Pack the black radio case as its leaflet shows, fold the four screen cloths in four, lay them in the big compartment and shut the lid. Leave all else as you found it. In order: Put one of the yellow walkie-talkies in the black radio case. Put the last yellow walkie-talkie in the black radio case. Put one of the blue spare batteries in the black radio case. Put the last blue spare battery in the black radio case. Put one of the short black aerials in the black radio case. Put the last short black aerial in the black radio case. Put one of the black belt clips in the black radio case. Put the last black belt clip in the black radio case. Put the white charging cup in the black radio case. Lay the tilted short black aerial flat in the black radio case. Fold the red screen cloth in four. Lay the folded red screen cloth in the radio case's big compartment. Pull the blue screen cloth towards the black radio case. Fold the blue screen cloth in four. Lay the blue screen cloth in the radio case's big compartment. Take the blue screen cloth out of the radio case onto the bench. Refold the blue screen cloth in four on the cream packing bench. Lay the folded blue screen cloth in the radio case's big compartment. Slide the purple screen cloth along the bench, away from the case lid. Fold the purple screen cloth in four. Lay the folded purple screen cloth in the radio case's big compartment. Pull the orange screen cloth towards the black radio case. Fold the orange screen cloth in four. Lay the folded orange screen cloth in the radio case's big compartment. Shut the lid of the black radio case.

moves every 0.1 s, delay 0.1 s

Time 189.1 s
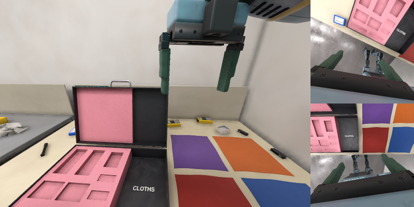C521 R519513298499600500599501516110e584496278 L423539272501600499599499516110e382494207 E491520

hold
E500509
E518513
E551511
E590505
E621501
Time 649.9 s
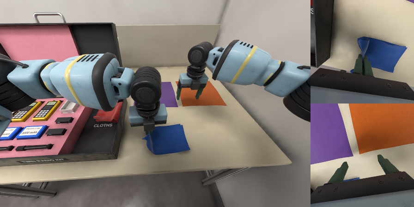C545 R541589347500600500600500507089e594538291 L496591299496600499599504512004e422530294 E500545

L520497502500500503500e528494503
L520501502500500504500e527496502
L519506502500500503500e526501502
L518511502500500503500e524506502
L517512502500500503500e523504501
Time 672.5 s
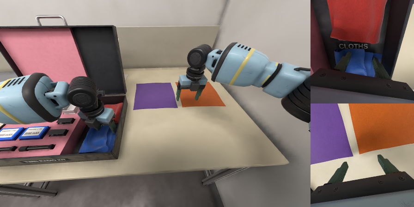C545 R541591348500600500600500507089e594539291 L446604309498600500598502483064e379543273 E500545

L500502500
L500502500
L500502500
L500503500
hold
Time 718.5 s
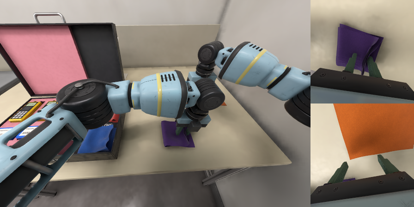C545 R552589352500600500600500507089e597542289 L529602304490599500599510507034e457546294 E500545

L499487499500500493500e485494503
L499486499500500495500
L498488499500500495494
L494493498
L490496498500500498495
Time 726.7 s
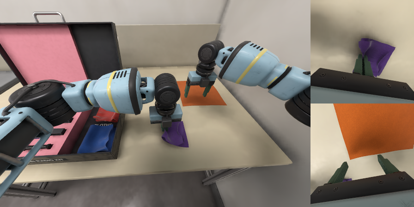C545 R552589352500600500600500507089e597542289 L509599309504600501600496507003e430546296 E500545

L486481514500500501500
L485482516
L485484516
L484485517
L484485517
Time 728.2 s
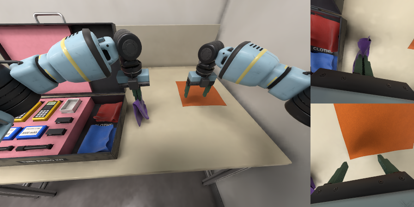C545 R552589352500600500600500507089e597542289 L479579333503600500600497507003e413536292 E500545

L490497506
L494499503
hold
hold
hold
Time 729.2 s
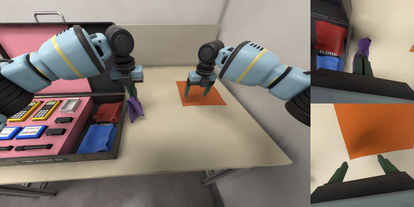C545 R552589352500600500600500507089e597541289 L476578335503600500600497507003e411536292 E500545

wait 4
L494500501
L488500501
L482501501
L477502501
L475503500499501500500
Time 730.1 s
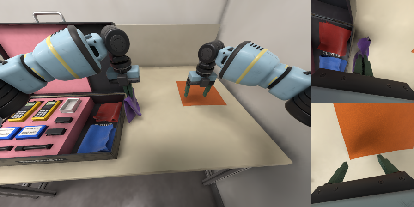C545 R552589352500600500600500507089e597541289 L470578336503600500600497507003e406537290 E500545

L474505500
L474507500
L474509500
L475511500e483503491
L476512499e481503489
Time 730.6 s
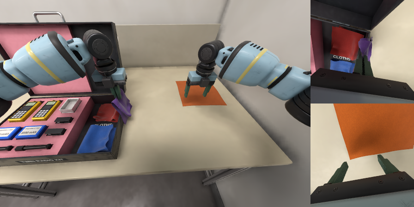C545 R552589352500600500600500507089e597541289 L456582336503600500600497506003e396539285 E500545

L477513499
L477515499
L478515499
L478516498
L478516499
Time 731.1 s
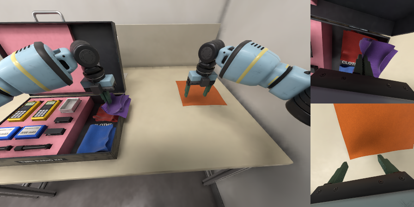C545 R552588351500600500600500507089e597541289 L443589335503600499600497506003e387543280 E500545

L478515499
L480515499
L482513499
L486510499
L490507499
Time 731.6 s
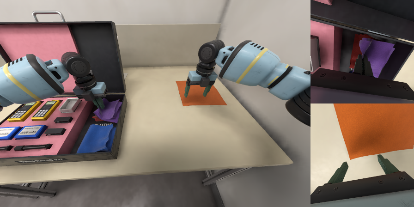C545 R552588351500600500600500507089e597541289 L433597334503600499600497506003e381546275 E500545

hold
L499501500
hold
hold
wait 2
L498500500501499500510
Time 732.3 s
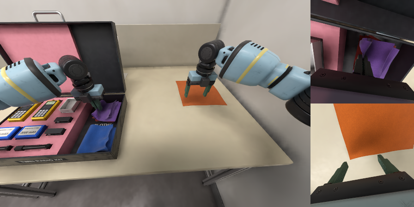C545 R552588351500600500600500507089e597541289 L431598334503600499600497506003e381547274 E500545

L497501500501499500517
L495500499500500502500
L494499499500500503500e499495499
L495497500
L496495500500500501500
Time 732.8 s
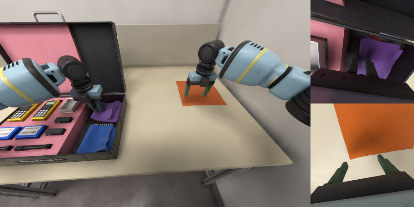C545 R552589352500600500600500507089e597541289 L428598334501600500600499507020e380546273 E500545

L497495500500500501500
L497495500
L495498499
L494501499
L494504500
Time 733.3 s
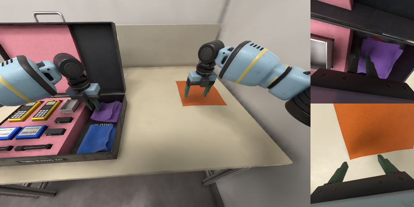C545 R552589352500600500600500507089e597541289 L426596334500600501600500507020e379545272 E500545

L495505500500500500497
L496505500500500500497
L497505500
L498504500
L498503500
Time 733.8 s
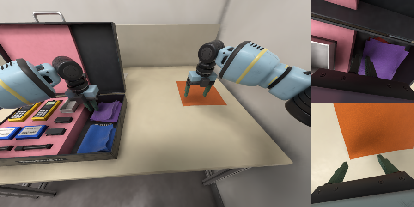C545 R552589352500600500600500507089e597541289 L424599334500600500600500507017e378546272 E500545

hold
hold
hold
L501495499
L502490499500500500503
L503484499
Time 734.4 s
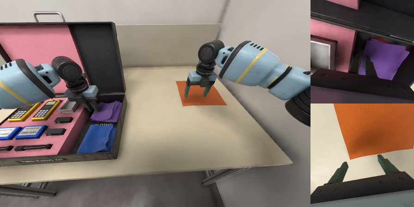C545 R552589352500600500600500507089e597541289 L424597333500600501600500507020e378546271 E500545

L504480498499501500504
L508480496499504500500
L511482494500508500504
L512484494500509500500
L512486494500509500500e504492504
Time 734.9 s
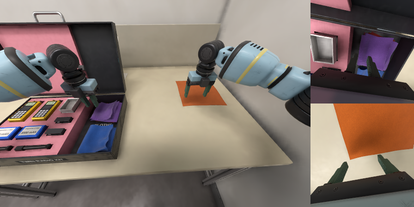C545 R552589352500600500600500507089e597541289 L429587331500600500600500497028e379542273 E500545

L510489495500507500500e504492504
L507493497500505500500e502496502
L504496498e502499502
Le501500501
hold
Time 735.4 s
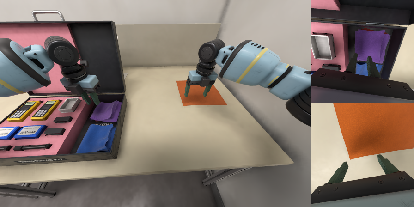C545 R552588351500600500600500507089e597541289 L432583329500600500599500490028e380539273 E500545

hold
R500501501500496500500 L501500500500503500503
R500501501500492500500 L503499499500505500500
R500501501500488500500 L505498498500507500500
R500502502500485500500 L505497497500509500500
R499502502500482500500 L506497497500511500500
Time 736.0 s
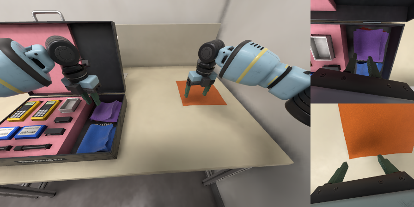C545 R552588352500600500598500521089e597542289 L433582329500600500598500481031e380539274 E500545

R499502502500481500500 L506497497500511500500
R500502502500482500500e498497500 L507497496500511500503
R500502502500482500497 L507497496500511500500
R499502502501481500497 L506497497500511500500
R499504502500481499500 L506498497500511500500
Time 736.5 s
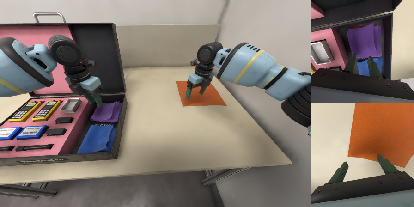C545 R551591353500600500585500553086e596543290 L437582327500600500592500461034e381540275 E500545

R500501502500482500500 L507497497500511500500
R500502502500482500500 L507497496500511500503
R500502502500481500500 L506497496500511500500
R499502502500481500500 L506497497500511500500
R500502502500482500500 L506497497500511500500
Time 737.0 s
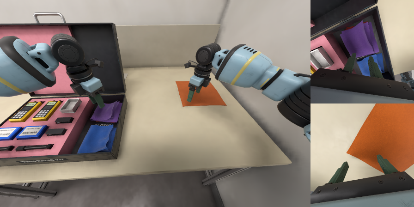C545 R551592354500600500563500577086e594543291 L440581326500600500583500445037e382539276 E500545

R500502502501482500500 L506497497500511500500
R499502502501482500500 L505498497500511500500
R499502502500481500497 L505499497500511500503
R499503503500481500500e497497502 L505500498499511500500
R499503503500482500500 L505500498500511500500e501498501
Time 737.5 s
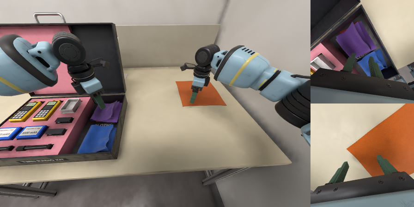C545 R551593356500600500529500596083e593544291 L443579324500600500568500427040e384539277 E500545

R500503503500482499500 L504500498500511500500
R499502503500481499500 L504499498500511500500
R499503502500481500500 L504500498500511500500
R499504502500482500500 L505501498500511500503
R499504503500482500500 L505500498500511500500
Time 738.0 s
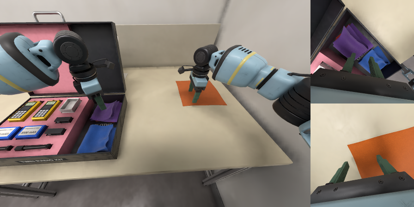C545 R550594357500600500494500600083e592544292 L446579323500600500552500414040e385538278 E500545

R499504503500481500500 L504500498500511500500
R499503503500481500500 L504500498500511500500
R499503503500482500500 L505500498500511500500
R499503503500482500500 L505500498500511500500
R499504503500482500497 L504501497500511501500
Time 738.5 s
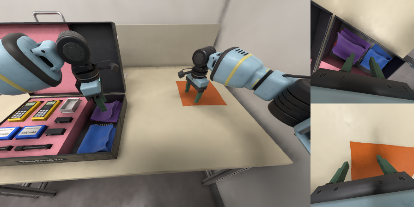C545 R550596358500600500460500592083e589545292 L448579321500600500533499405043e386539279 E500545

R498504503500482500500 L504501497500511501500
R499504503500482500500e497498500 L504500498500511500503
R499506502501484500500 L504500499500510500500
R500509502501488500500 L504500498500509500500
R500512501500492500500 L503500498500507500500
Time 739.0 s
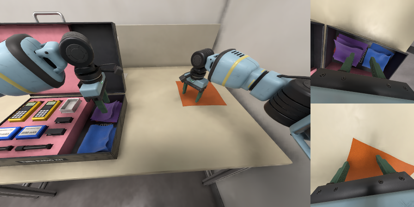C545 R549599360500600500433500574080e588546293 L450579320500600500513500401046e387539279 E500545

R500511501500496500500 L502499499500505500500
R500507500 L501500500500503500500
hold
R500500500500500500500
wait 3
R500501500
R500502500
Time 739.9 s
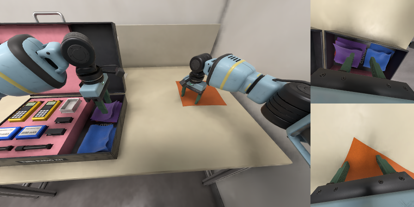C545 R549603360500600500429500571080e588548293 L451579320500600500506500400046e387539280 E500545

R500502500
R500502500
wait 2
R499502499
R496502496
R491502492
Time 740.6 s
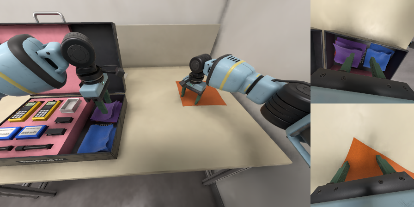C545 R549603360500600500429500571080e588548293 L451579320500600500506500400046e387539280 E500545

R486502488
R483502485
R481502483
R480502482
R479502481500499501500
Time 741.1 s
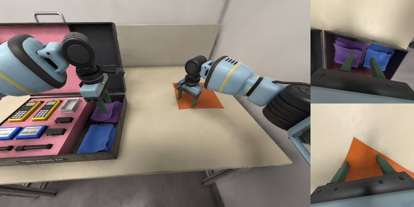C545 R541604353501600500429500571080e589549292 L451579320500600500506500400046e387539280 E500545

R479502481
R480502481
R480502481
R479502481
R479502481499499500500
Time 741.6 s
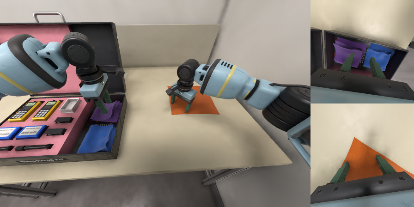C545 R530604343500600501429500570080e589550292 L451579320500600500506500400046e387539280 E500545

R479502481
R479502482
R479502481500500501500
R479502481
R479502481
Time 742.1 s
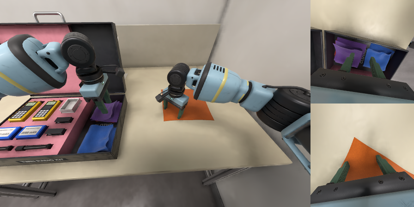C545 R519604333500600500428500569080e585551293 L451579320500600500506500400046e387539280 E500545

R479502481 L500500500
R479502481
R479502481500499501500
R479502482
R479502481
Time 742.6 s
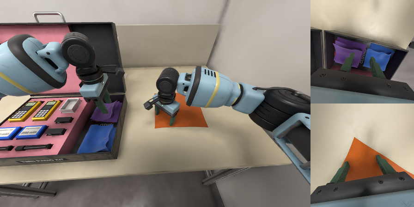C545 R509604323500600500427500569080e580552294 L451579320500600500506500400046e387539280 E500545

R479502481
R479502481
R479502482
R479502481500499500500
R481502482
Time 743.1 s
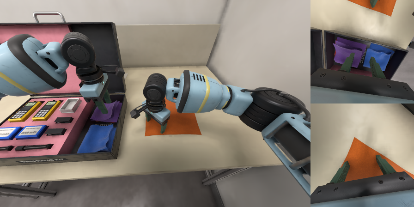C545 R498604314501600500427500569080e572553296 L451579320500600500506500400046e387539280 E500545

R483502485
R486501488499500501500
R490502491
R495502495
hold
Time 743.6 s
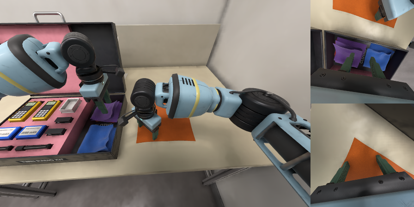C545 R491604307501600499427501568080e567554296 L451579320500600500506500400046e387539280 E500545

hold
R502495501500501501497 L504501501
R505488502501504501492 L509503502
R510482505501507500494 L514504503
R516481508500508500500 L517505503e510500507
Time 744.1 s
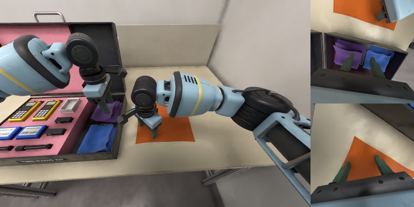C545 R493600308500600500431500572074e569552296 L455580321500600500506500400046e390540282 E500545

R523484511500510500495 L519506503e514499509
R529489512500513500491 L520507503e513499508
R532491514500514500500 L520507503e515502509
R533492514500514500495 L520508503e514503508
R532493514500513500500 L520509503e513504507
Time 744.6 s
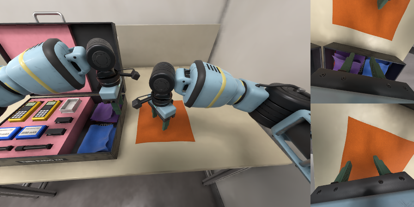C545 R508593315500600501449499586060e583549294 L465584322500600500506500400046e398540286 E500545

R532494514500513500495 L519509503
R531497514499514500500 L518511502
R530500514499514500496 L518512502
R529504513500514499500 L517512503
R528505513500514499497e519500492 L517512503
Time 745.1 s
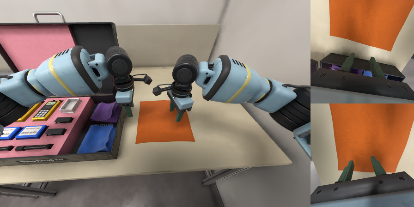C545 R525592322500600500473500596051e595549290 L475590324500600500506500400046e406543290 E500545

R525505512500513500500e518499492 L515512502
R522505511500512500500 L513511502
R518504509500509500500 L511508502
R513503506500506500500 L508506501
R507501503500503500500 L504503500
